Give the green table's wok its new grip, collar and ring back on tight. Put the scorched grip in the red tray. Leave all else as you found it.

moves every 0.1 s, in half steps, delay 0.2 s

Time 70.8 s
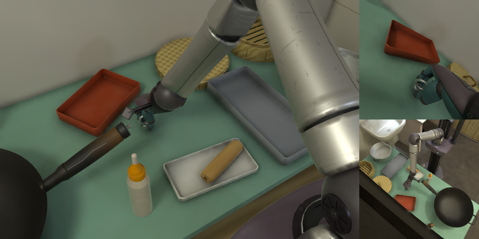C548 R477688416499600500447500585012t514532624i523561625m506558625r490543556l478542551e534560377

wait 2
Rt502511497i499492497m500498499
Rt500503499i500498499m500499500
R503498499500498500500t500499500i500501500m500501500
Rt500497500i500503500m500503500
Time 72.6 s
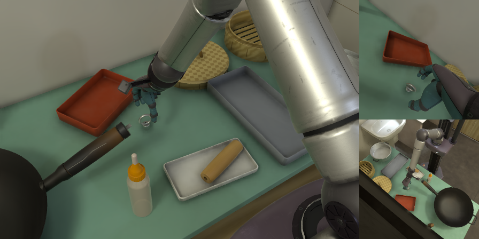C548 R478669415502599487449512585069t515505625i524589625m506589626r490540565l479539559e518541358

R513436481470508513500
R519450475474506527500
R521460471479506537500
R520468467481506544500
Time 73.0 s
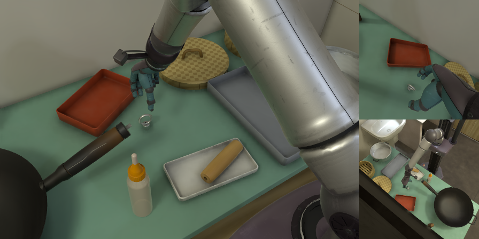C548 R478659413498596473451522584069t515505625i524589625m506589626r490540566l479539560e512538349

R520470460482506547500
R521472458483504549500e623488549
R521472457485504550500
R521474457485506550500
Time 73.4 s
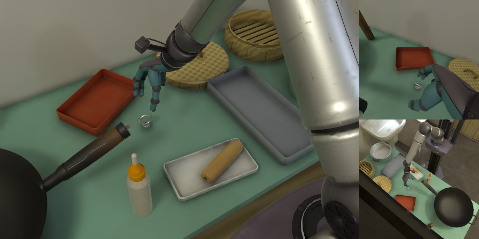C548 R480654407472589463448519583069t515505625i524589625m506589626r490540566l479539560e534532358

R519474456485506550500
R519476456483506549500
R519476456483506549500
R520478454483506549500
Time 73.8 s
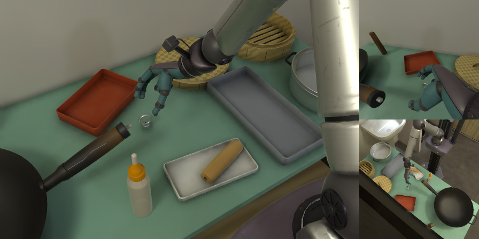C548 R482649400450575457447512584069t515505625i524589625m506589626r490540566l479539560e549533363

R518478453483506549500
R517480455483506549500
R513482456484506547500
R505488455486504542500
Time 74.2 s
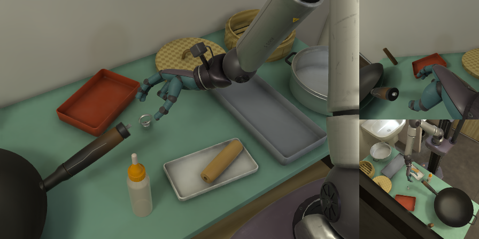C548 R484645393431555453447506585069t515505625i524589625m506589626r490540566l479539560e560538368

R492492455490504535500
R475502455494502523500
R463510460495502513500
R468512470
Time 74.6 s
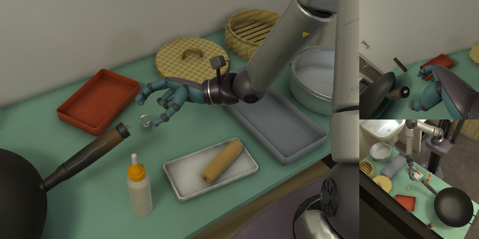C548 R483643387421538452448501585069t515505625i524589625m506589626r490540566l479539560e565543372

hold
hold
hold
hold
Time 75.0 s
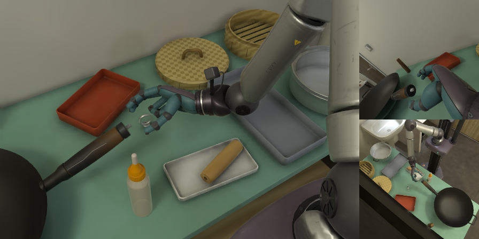C548 R479645382420534451449501586069t515505625i524589625m506589626r490540566l479539560e564548375

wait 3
R490504492t500504500i500495500m500495500
R479508487
R469512479i500495500m500495500
R466514476t500503500i500495500m500495500
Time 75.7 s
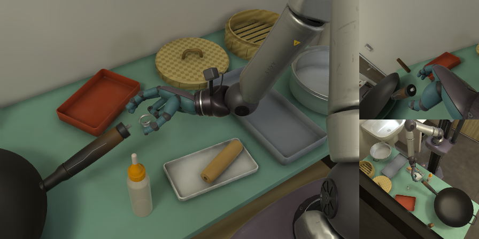C548 R478645382420534452449501586064t515507625i524586625m506586626r490540566l479539560e564548375

R466514476t500503500i500495500m500495500
R467512478t499503500i500495500m500495500
R476508483t499504500i500495500m500495500
Rt500504500i500495500m500494500
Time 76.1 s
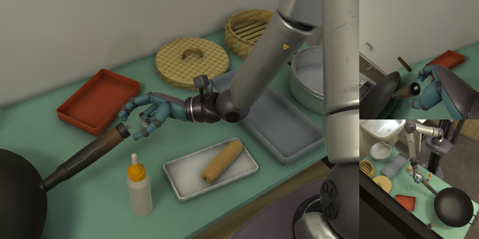C548 R472648378420534451448501586053t515511625i524579625m506580626r490540566l479539560e560551377

Rt500504500i500495500m500494500
Rt500504500i500494500m500494500
Rt500505500i500494500m500494500
Rt500505500i500494500m500494500
